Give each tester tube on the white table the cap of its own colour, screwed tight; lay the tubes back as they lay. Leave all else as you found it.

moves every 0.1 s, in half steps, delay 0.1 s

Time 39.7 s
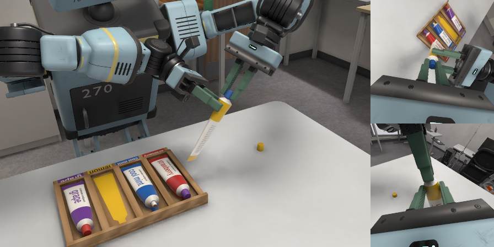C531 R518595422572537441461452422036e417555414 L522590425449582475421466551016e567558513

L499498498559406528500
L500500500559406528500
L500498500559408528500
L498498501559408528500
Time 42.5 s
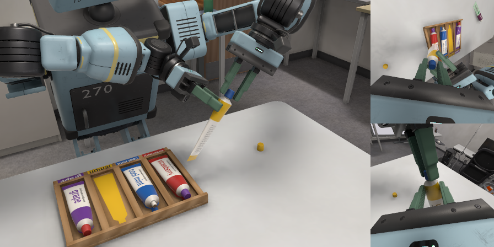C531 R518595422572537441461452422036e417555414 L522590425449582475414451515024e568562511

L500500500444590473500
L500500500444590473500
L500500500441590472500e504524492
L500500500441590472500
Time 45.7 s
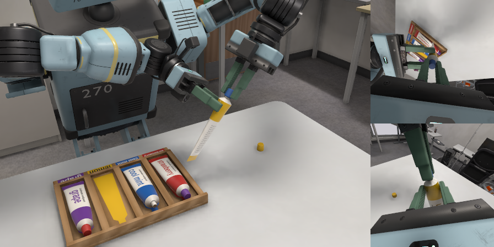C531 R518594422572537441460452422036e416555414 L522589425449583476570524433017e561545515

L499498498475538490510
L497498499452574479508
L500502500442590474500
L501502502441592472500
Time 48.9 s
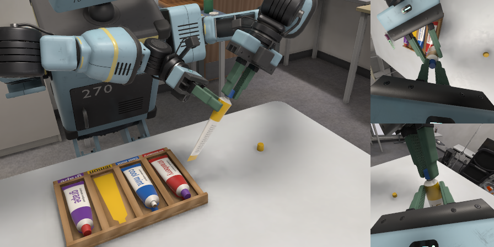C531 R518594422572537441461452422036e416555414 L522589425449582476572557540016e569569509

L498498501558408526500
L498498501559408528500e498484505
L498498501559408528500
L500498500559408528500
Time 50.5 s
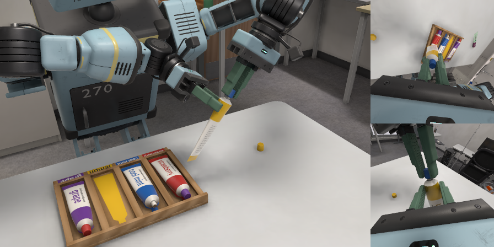C531 R518594422572537441460452422036e417555414 L522589425449582476437445445016e565552514

L502498499559408528500
L502496499559406528500e489478506
L502496499558406526500
L502496499558408526500
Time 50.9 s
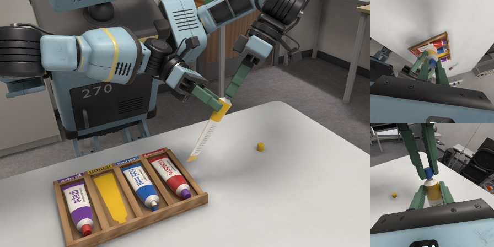C531 R518595422572537441460452422036e417555414 L522589425449582476501473404016e562546515

L502494499557408529500
L502496499556410527500
L500496500538440517500
hold
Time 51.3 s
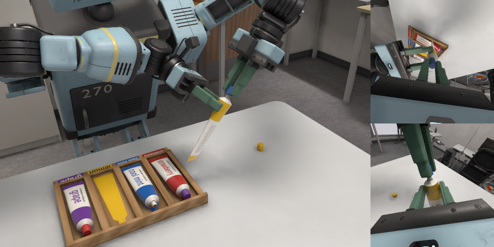C531 R518595422572537441461452422036e417555414 L523588425448582475564518425016e558539515

hold
L501502502500500500500
hold
L503498501
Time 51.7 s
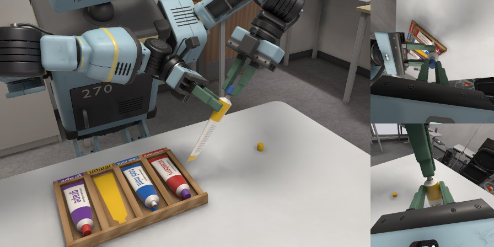C531 R518595422572537441461452422036e417555414 L523588425449582475570524433016e557538516

L505490502e505506502
L513480508e513516508
L527472522501502496500e519520519
L540472541503504490500e516512528
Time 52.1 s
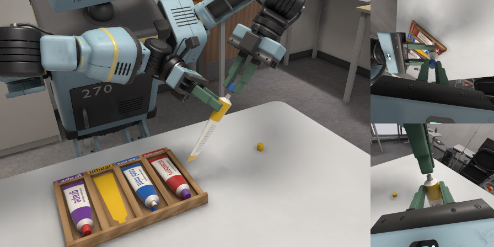C531 R518595422572537441461452422036e417555414 L524586426449582475570524433016e559540516

L541500562508508480500e511504543
L538536578511510471500
L533568575512512466500
L529584564512512466500
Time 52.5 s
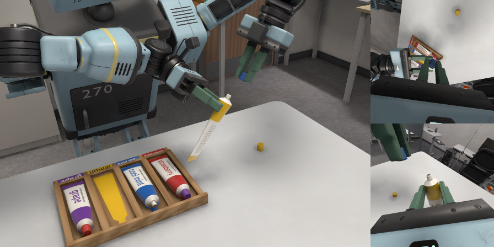C531 R518595422572537441461452422036e417555414 L532586438459590482570517431016e562541525

L523598549512512468500
L519604536513510470500
L516606526511510471500
L514606523509510471500e504510475
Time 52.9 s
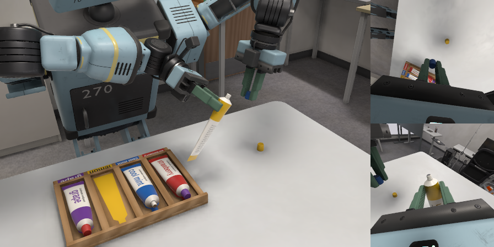C531 R518595422572537441461452422036e417555414 L537606449480598492566508426016e563543529

L514604521509508476500
L510598516506506481500
L506584511504504488500
L501564504
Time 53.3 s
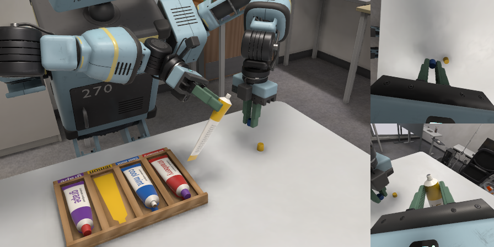C531 R518595422572537441461452422036e417555414 L540628454498600499562501422016e563545522

L500542500
L500522500
L500510500
L500502500500500500514
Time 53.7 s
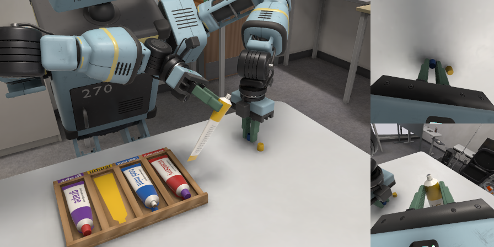C531 R518595422572537441461452422036e417555414 L540638454500600500562500421016e564547518

hold
hold
hold
hold
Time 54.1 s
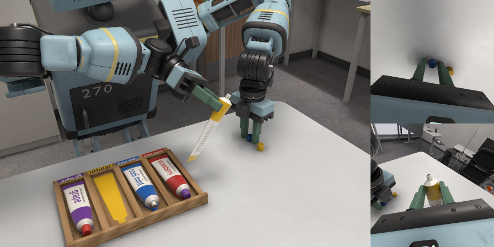C531 R518595422572537441461452422036e417555414 L540638454500600500562500421030e564547518

hold
L500480500
L503460497
L515456469
L525466445
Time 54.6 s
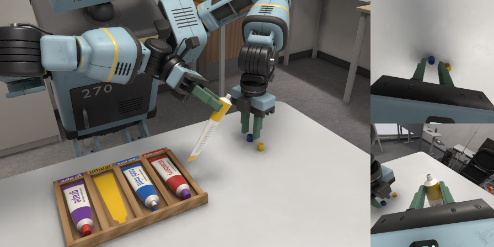C531 R518594422572537441461452422036e417555414 L541633453500600500562500421030e563546520

L526488446
L517504464
L509508482
L504502492
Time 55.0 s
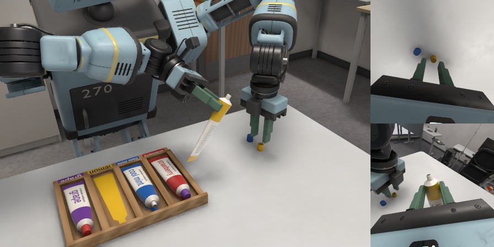C531 R518595422572537441461452422036e417555414 L546631444500600501562501421030e561545513

L501500497
hold
hold
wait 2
L500516500
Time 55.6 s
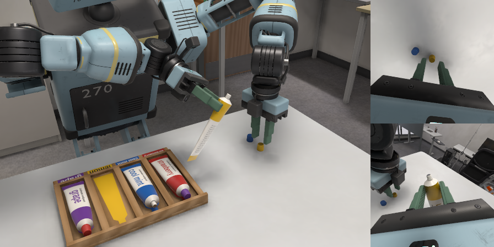C531 R518595422572537441461452422036e417555414 L546631443500600500562500421030e561546512

L500532500500500500494
L501536502
L500530500
L500518500
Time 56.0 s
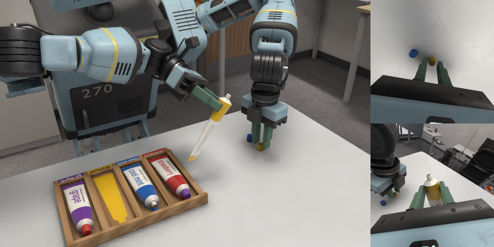C531 R518595422572537441461452422036e417555414 L546636443500600500562500421024e562548511

hold
hold
L500498500500500500485
hold
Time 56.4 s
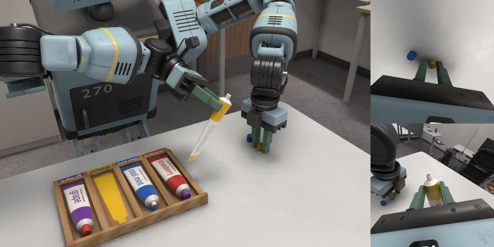C531 R518595422572537441461452422036e417555414 L546639443500600500562500421024e562548510

hold
hold
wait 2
L498480501
L498456501498500501500
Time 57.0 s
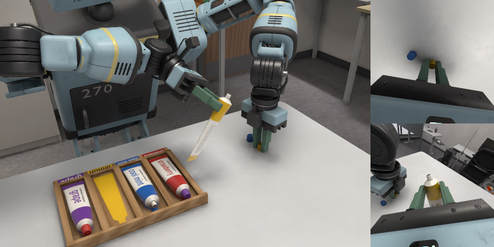C531 R518595422572537441461452422036e417555414 L546638443500600501562500421016e562548510

L496426499496498506500e502486531
L492406496496496514500
L487394492495494521500
L483392487492492526500
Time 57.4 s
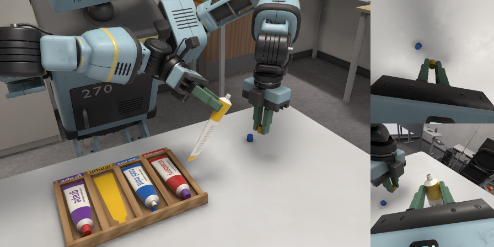C531 R518595422572537441461452422036e417555414 L545622442493600497563502423016e562545516

L481392488490490527500
L480392486491490529500
L477392483490490531500
L473396478490488531500
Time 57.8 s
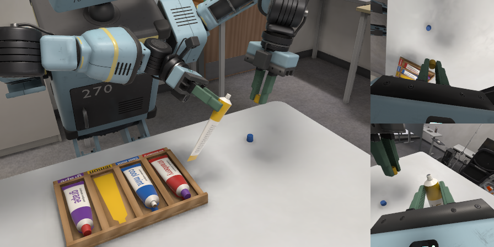C531 R518595422572537441461452422036e417555414 L541598439474596489568510427016e562542522

L465408468488488532500
L456426460488488534500
L449464458491490529500e505516479
L448498461493492522500e511526477
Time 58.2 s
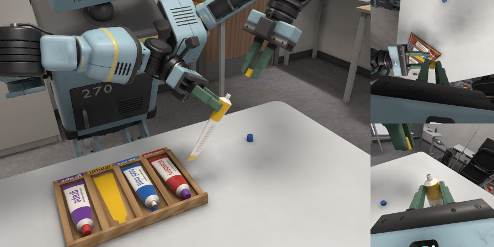C531 R518595422572537441461452422036e417555414 L533580432454586478570521432016e561541521

L460520471e510526482
L473526484
L485520495
L493512498
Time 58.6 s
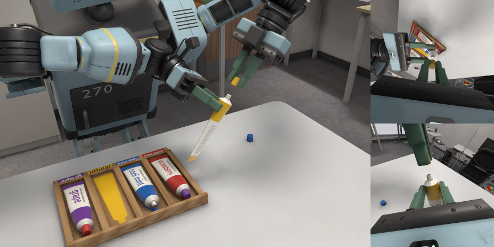C531 R518595422572537441461452422036e417555414 L525584427449582475570524433016e562545517

hold
hold
hold
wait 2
L497506499
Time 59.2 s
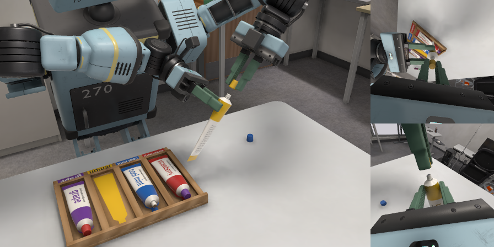C531 R518595422572537441461452422036e417555414 L525585427449582475570524433016e562545517

L493514498
L493514498
L495510498
L495510498
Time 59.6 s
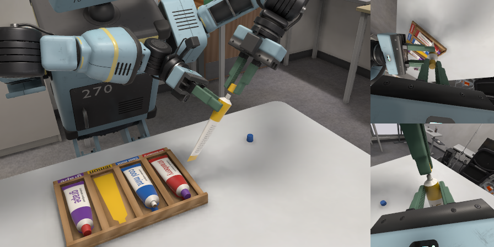C531 R518595422572537441461452422036e417555414 L524587426449582475570524433016e562546516

L493510498
L493508498
L495508498
hold
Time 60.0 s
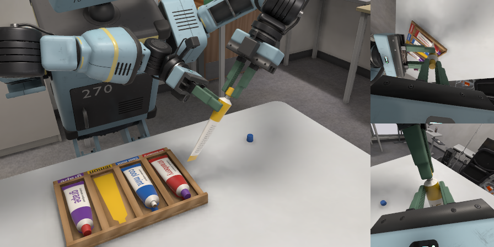C531 R518595422572537441461452422036e417555414 L522589426449582475570524433016e562546516

hold
hold
L500502500475536488500
L500502500452574477500
L500502500443592471500
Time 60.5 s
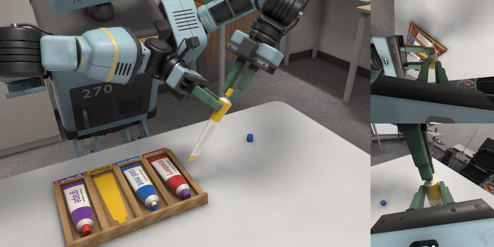C531 R518595422572537441461452422036e417555414 L522590425449582474564516425016e563547516

L500502500441594470500
L500502500441594472500
L500502500441592472500
L500502500441592472500e511530494
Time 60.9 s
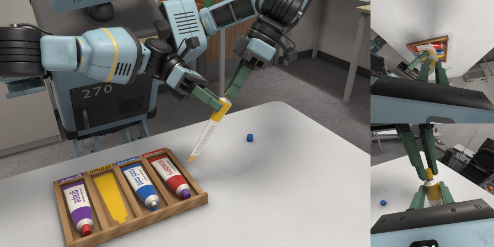C531 R518595422572537441461452422036e417555414 L522590425449582475501471404016e565552514

L500502500441592472500
L500502500441594472500
L500502500441594470500
L500502500441592470500
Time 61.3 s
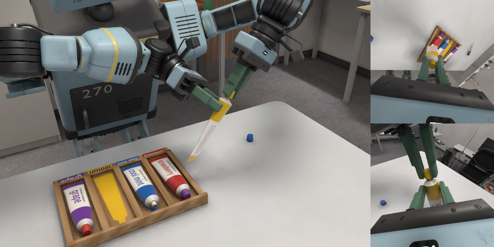C531 R518595422572537441461452422036e417555414 L522590425449582475437444446016e567558513

L501502502441592472500e506524494
L501502502441592472500
L500502500441592472500
L500502500443594469500e503522490
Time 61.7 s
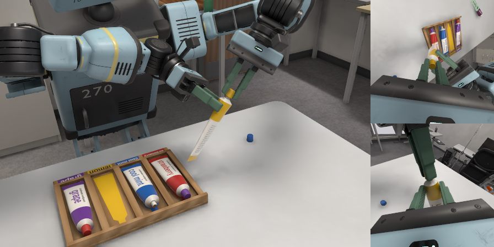C531 R518595422572537441461452422036e417555414 L522590425449582474414454524016e568562512

L500502500443594469500
L500502500441592472500
L500502500441592472500
L501502502441594472500e502522495
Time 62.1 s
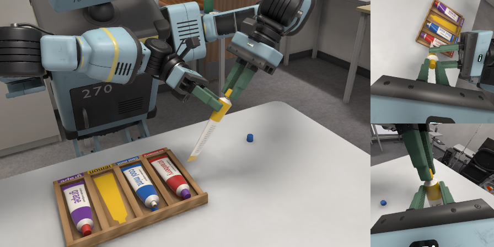C531 R518595422572537441461452422036e417555414 L522590425449582475448494586016e569567511

L501502502441594472500
L500502500441592472500
L500500500441592470500e501518491
L501502502443594469500
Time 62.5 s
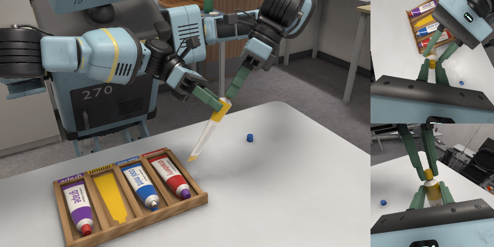C531 R518595422572538441461452422036e417555414 L522590425449582474516539591016e569571509

L501502502443594469500
L501504502441592472500e502520493
L501502502444588473500
L501502502461564480500
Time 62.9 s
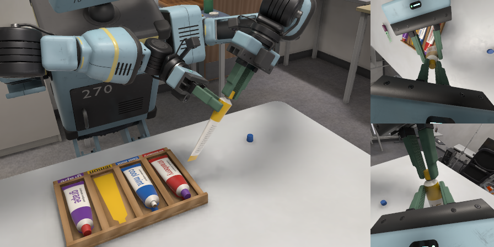C531 R518595422572537441461452422036e417555414 L522590425449582474574557536016e569574508

L500500500482530490510e501486504
Re501494502 L500502500515478505508e499464515
L500498500541434522500
L499500503556412527500
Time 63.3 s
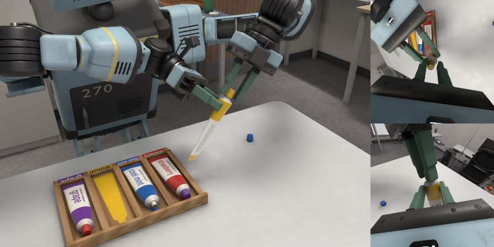C531 R518594422572537441460452422036e417554414 L522590425449582474583555512024e569572509

L500496500559408528500
L500498500559408528500
L500500500559408528500e498482505
L498500501557408529500
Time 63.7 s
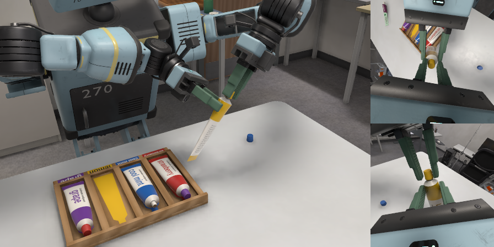C531 R518595422572537441461452422036e417555414 L522590425449582475540549578024e569567511

L500500500557408529500
L500498500559408528500e497484503
L500498500559408528500
L498500501556410527500e498492501
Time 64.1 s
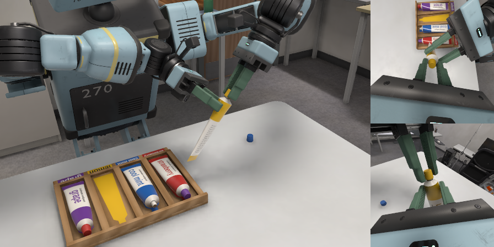C531 R518595422572537441461452422036e417555414 L522590425449582474471511595024e568563512

L500498500556412527500
L500500500557412529500
L500498500557410529500
L500500500559408528500
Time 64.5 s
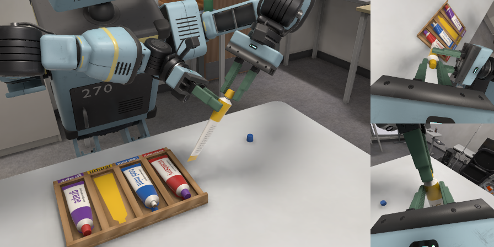C531 R518595422572537441461452422036e417555414 L522590425449582475422467553024e568560513

L498498501559408528500
L500498500559408528500e493480505
L500500500559408528500
L500500500557408529500
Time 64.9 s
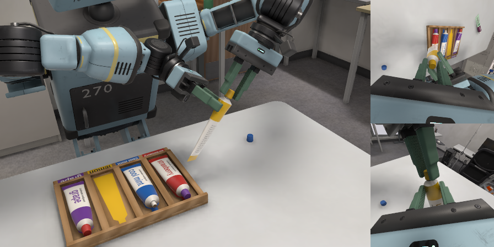C531 R518595422572537441461452422036e417555414 L522590425449582475421444476024e566555514

L500498500557408529500
L500498500559410528500
L500500500559410528500
L500500500559408528500
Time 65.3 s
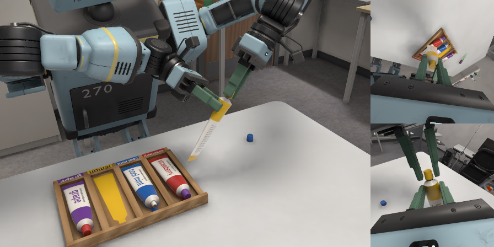C531 R518594422572537441461452422036e417555414 L522590425449582475472456415024e564549515

L500500500558408526500e487474505
L498498501558408526500
L498498501554412528500
L500500500541434522500e492486503
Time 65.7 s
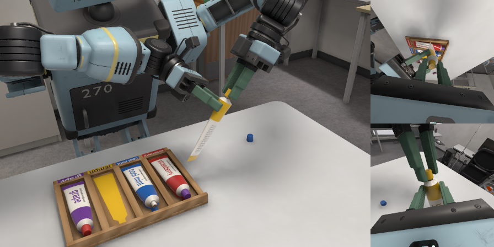C531 R518595422572537441461452422036e417555414 L522590425449582475541497409024e561543516

L500500500525462512500e502504499
L502500499510482505500
hold
hold
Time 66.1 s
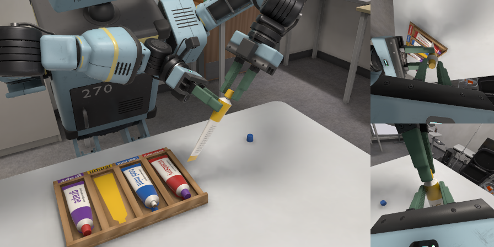C531 R518595422572537441461452422036e417555414 L522590425449582475568521430024e560542516

L498500501
hold
hold
L499500503477538489485e521540495
L501500502453576476500e533564493
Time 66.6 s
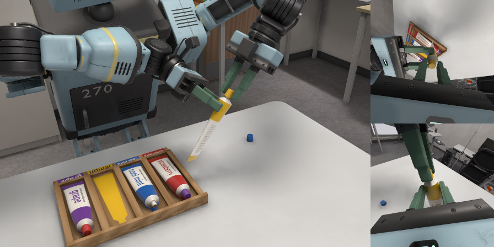C531 R518595422572537441461452422036e417555414 L522590425449582474568520430024e560542516

L504502501443590471500
L504502499441592472500
L500502500441592472500
L500502500441592472500
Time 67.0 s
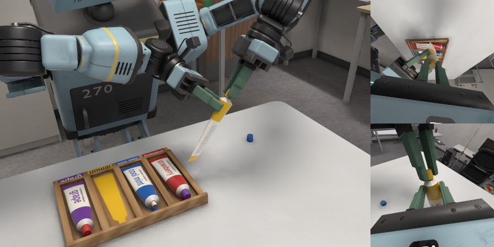C531 R519595422572537441461452422036e417555414 L522590425449582475515479403017e565552515

L503502501441592472500
L503502501441592472500
L502500499441590472500e508528493
L502500499443590471500
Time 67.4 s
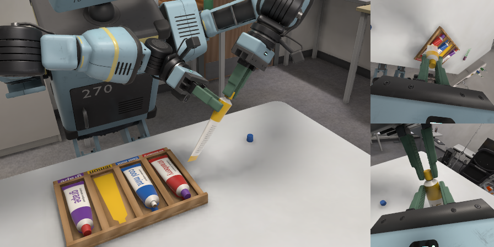C531 R519595422572537441461451422036e417555414 L522590425449582475447447434017e567557514

L502500499443590471500
L500500500444588473500
L500500500442588474500
L500500500442592474500
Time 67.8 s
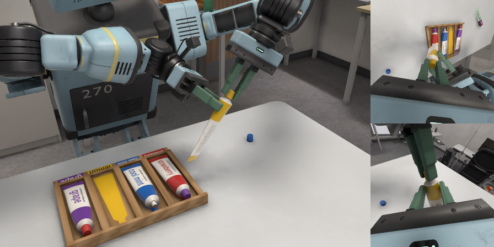C531 R518595422572537441461451422036e417555414 L522590425449582475414449505017e568561512

L500500500441592472500
L500500500441592472500
L501500502441592472500
L501500502444592473500
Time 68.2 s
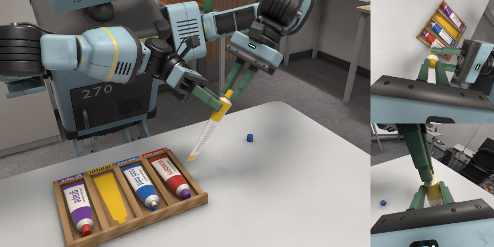C531 R518595422572537441461452422036e417555414 L522590425449582474435483574017e569565511

L500500500443592471500e502524489
L500500500443592471500
L501502502443594471500
L501502502443594471500
